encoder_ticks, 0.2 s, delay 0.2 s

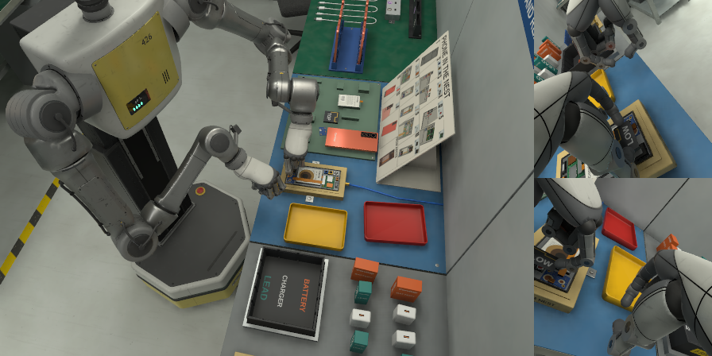R joints 20 12 -68 121 -17 -99 62, 441 42 874, 11 2 -99, 98 15 11, 9, tips 17 33 122, 18 69 123, 7 47 80, -11 43 71. L joints 12 47 -34 132 54 -69 -13, 446 171 855, 0 1 -100, -35 94 1, 19, tips 16 -26 122, 18 -76 124, 7 -48 68, -11 -46 61. Torso joints 778. Base. Camera 820 -463 1860, -34 45 -82, 84 53 -6
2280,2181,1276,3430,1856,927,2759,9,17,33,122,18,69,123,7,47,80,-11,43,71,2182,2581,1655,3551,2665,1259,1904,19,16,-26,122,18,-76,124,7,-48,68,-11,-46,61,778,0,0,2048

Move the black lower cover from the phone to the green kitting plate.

2281,2181,1277,3431,1857,926,2758,9,17,33,122,18,69,123,7,48,80,-11,43,71,2067,2713,1759,3576,2786,1335,1795,4,17,-39,119,19,-63,119,7,-48,68,-11,-47,61,777,0,0,2048
